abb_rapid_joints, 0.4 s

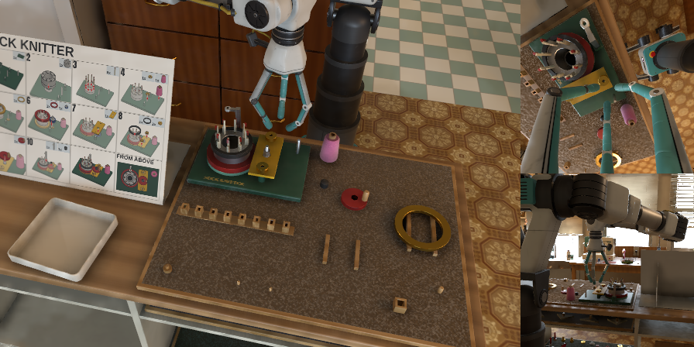R joints 73 44 -76 113 -102 96 120, 423 -113 913, 0 0 -100, -59 80 0, 35, tips 0 -24 200, 20 12 199, -21 12 200. Torso joints 371. Base. Camera 1214 7 1583, -68 -13 -72, -23 97 4
MoveAbsJ [73.4,44.5,-76.1,113.5,-101.6,95.9,120.4], vmax, fine, tool0;
g_MoveTo 34.6;
Set_thumb [0.0,-23.8,199.6];
Set_index [20.5,11.8,199.2];
Set_middle [-20.5,11.7,199.6];
Set_torso [371.4];
Set_base [0.0,0.0,0.0];

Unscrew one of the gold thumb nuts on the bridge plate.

MoveAbsJ [70.6,46.6,-75.0,113.0,-103.5,95.2,139.3], vmax, fine, tool0;
g_MoveTo 35.0;
Set_thumb [0.0,-24.0,199.6];
Set_index [20.8,12.0,199.3];
Set_middle [-20.1,11.5,199.5];
Set_base [0.0,0.1,0.0];
